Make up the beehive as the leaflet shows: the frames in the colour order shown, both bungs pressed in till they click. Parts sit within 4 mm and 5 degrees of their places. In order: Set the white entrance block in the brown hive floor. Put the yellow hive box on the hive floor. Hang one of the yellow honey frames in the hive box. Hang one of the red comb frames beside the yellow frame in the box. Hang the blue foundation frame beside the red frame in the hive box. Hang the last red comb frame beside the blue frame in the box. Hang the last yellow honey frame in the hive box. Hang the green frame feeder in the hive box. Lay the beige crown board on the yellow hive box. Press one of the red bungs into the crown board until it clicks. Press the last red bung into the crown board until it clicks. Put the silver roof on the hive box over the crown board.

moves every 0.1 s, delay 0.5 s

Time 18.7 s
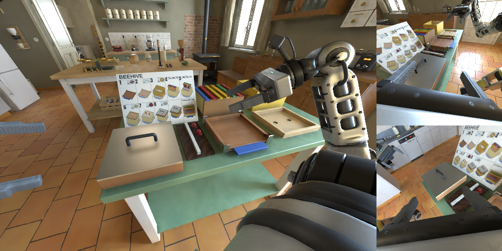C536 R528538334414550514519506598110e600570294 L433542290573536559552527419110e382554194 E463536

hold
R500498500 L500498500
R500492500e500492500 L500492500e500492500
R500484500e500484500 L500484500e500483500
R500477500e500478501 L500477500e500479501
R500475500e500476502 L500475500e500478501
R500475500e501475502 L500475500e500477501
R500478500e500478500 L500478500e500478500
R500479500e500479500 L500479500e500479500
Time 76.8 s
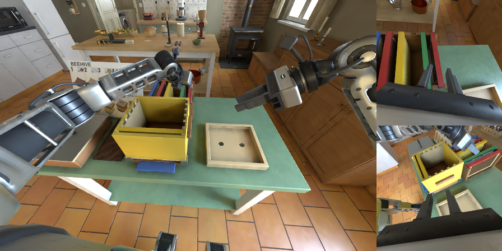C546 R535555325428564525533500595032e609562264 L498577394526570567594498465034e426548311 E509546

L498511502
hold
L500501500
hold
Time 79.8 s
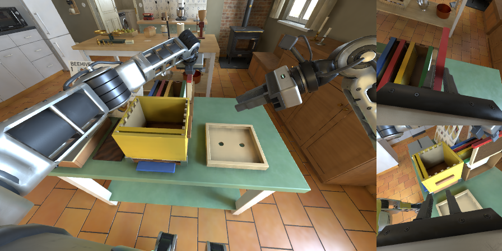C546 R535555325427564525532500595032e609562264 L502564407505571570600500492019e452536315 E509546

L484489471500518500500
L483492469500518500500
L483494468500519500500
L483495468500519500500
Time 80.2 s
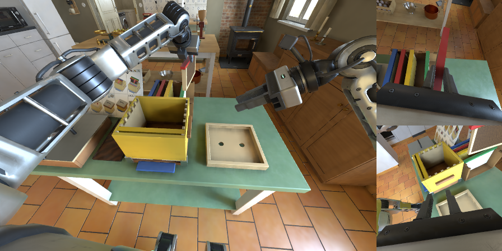C546 R535555325427564525532500595032e609562264 L499549401519571568596500472019e440532315 E509546

L483496468499518500500
L483497467499518500500
L483499467500518500500
L482499467500518499500
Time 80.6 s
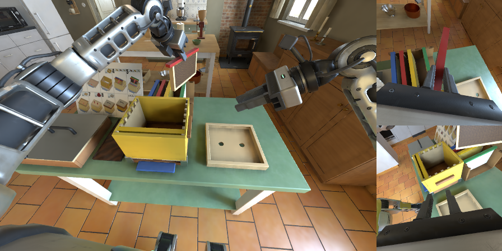C546 R535555325427564525532500595032e609562264 L492544389537571560585500448019e423535312 E509546

L482500467499518500500
L482501466499518500500
L483501466500518500500
L482502466500518500500
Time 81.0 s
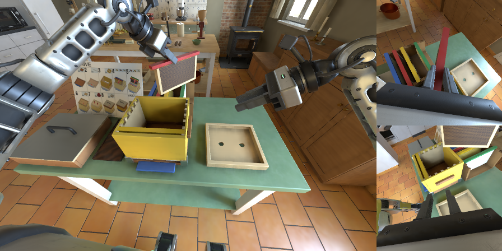C546 R535555325427564525532500595032e609562264 L485542374552571548567500426019e409537306 E509546

L482503466499519500500
L482505466499519499500
L483507467500518499500
L484509468500517500500
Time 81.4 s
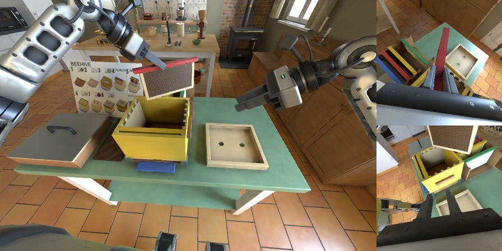C546 R535555325427564525532500595032e609562264 L477542360562571532545500411019e398539299 E509546

L486511471499516500500
L490513481499511500500
L495514491499506500500
L498509497500503500500
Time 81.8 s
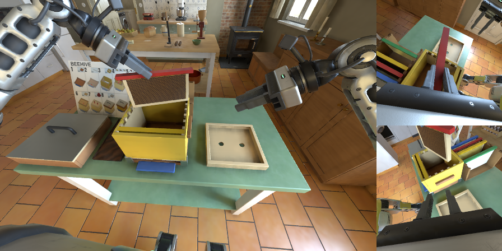C546 R535555325427564525532500595032e609562264 L469543345569571513519500402019e390541291 E509546

hold
hold
L500512501501500500500
L499525501503500500500
